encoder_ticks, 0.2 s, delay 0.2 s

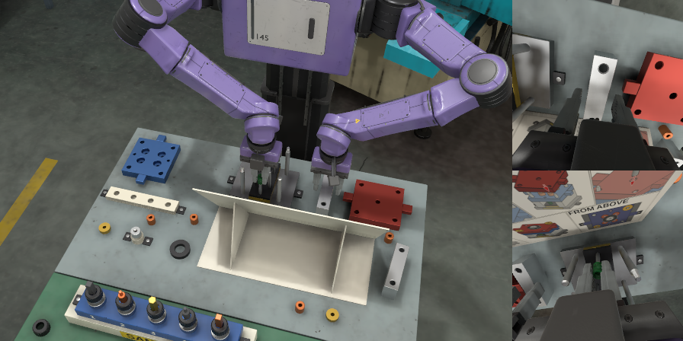R joints 109 9 53 110 -65 -62 108, 372 1 931, 0 0 -100, 0 -100 0, 14. L joints 98 49 48 132 -93 -71 -74, 321 171 884, 0 0 -100, -1 100 0, 48. Torso joints 847. Base. Camera 1202 211 1975, -62 -17 -77, -26 97 0
3283,2152,2652,3296,1311,1342,3281,14,3157,2610,2591,3545,993,1245,1209,48,847,0,0,2048

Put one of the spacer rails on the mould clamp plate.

3253,2140,2636,3280,1276,1362,3287,0,3111,2602,2594,3520,942,1263,1214,8,847,0,0,2048
